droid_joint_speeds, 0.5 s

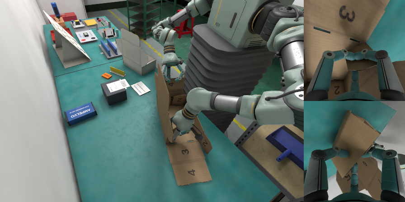R joints 47 27 -70 125 -146 73 162, 364 78 145, 9 72 -69, 6 69 73, 30, tips 0 -24 132, 20 11 133, -20 12 132. L joints 82 61 -119 117 -144 62 102, 432 316 40, 26 -4 -97, 67 73 15, 1, tips 0 7 130, 4 -3 130, -12 -4 133. Torso joints 412. Base. Camera 648 645 655, -21 -66 -72, -96 27 3

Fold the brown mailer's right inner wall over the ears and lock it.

[-0.17, -0.29, 0.12, -0.23, -0.06, -0.17, -0.10, 0.79, 0.000, 0.000, 0.000, 0.000, 0.000, 0.000, 0.000, 0.000, 0.000, 0.01, 0.00, 0.00, 0.01, 0.00, 0.01, 0.00, 0.99, 0.000, 0.000, 0.000, 0.000, 0.000, 0.000, 0.000, 0.000, 0.000, -0.002, 0.000, 0.000, 0.000]
